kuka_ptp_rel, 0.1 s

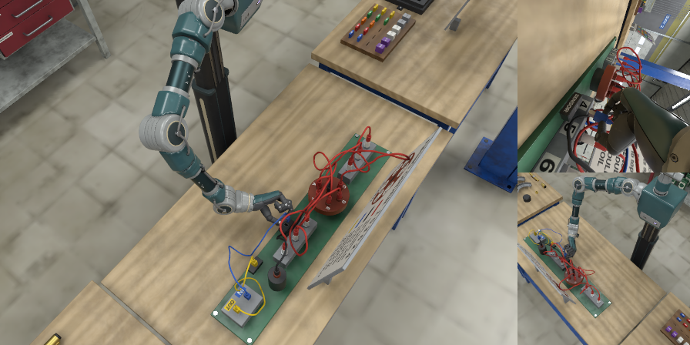R joints 34 71 -100 79 61 47 -69, 443 -381 888, 91 -14 -40, 14 99 -1, 3, tips 18 33 107, 19 57 109, 7 45 63, -10 43 56, -22 42 51. Torso joints 887. Base. Camera 721 -949 2181, -29 44 -85, 87 49 -5

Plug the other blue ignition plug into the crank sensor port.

GRIP(0.0)
